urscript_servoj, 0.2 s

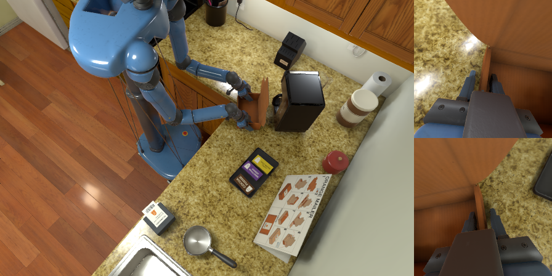R joints -22 7 89 -9 -59 15, 588 -42 31, 61 10 -79, 16 -99 0, 33. L joints -10 -2 100 -14 -62 22, 554 176 31, 61 10 -79, 16 -99 0, 34. Torso joints 815. Base. Camera 476 -874 1458, -8 44 -90, 97 22 2
servoj([-0.3861, 0.1277, 1.5501, -0.1599, -1.0325, 0.2660]) # right
rq_move(167) # right
servoj([-0.1814, -0.0345, 1.7389, -0.2364, -1.0830, 0.3833]) # left
rq_move(163) # left
set_torso([0.815])
set_base([0.000, 0.000, 0.0000])

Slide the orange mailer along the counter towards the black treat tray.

servoj([-0.3897, 0.1298, 1.6710, -0.1499, -1.1770, 0.2505]) # right
rq_move(155) # right
servoj([-0.1817, -0.0301, 1.8578, -0.2120, -1.2228, 0.3458]) # left
rq_move(156) # left
set_base([0.000, 0.000, -0.0003])
